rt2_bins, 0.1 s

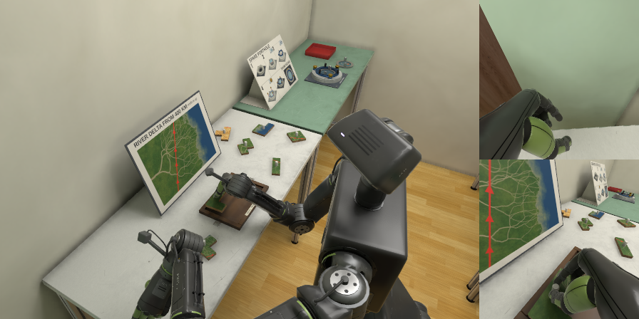R 509 -196 66, 48 4 -87, 13 -99 3, 2, tips 15 35 124, 16 59 126, 6 45 65, -10 42 57, -21 42 52. L 512 309 121, 50 6 -87, 13 -99 1, 16, tips 15 -25 125, 15 -68 126, 6 -43 75, -10 -40 66, -21 -39 59. Base. Camera 120 633 983, 26 -73 -64, -94 -34 0

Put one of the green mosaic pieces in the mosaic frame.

0 128 127 125 127 128 125 254 128 128 128 128 128 128 128 128 128 128 128 128 128 128 128 128 128 128 128 128 128 214 128 128 128 128 128 128 128 128 128 128 128 128 128 128 128 128 128 128
